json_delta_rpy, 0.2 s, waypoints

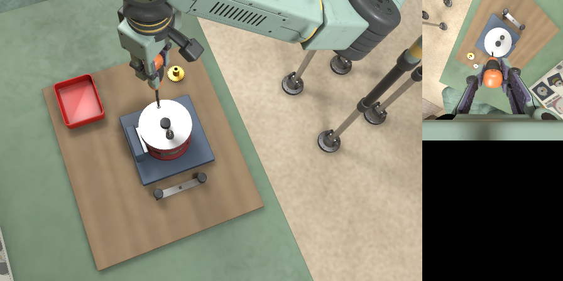R 814 39 1081, 0 0 -100, 89 46 0, 31. Base. Camera 941 377 1752, -21 -25 -95, -88 48 7

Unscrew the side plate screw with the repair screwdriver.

{"arm": {"position": {"x": 2.5, "y": -0.2, "z": 0.4}, "rotation": {"roll": 0.0, "pitch": 0.0, "yaw": -30.1}, "grip": 0.00}, "base": {"forward": 0.1, "left": 0.2, "turn_left": 0.0}}
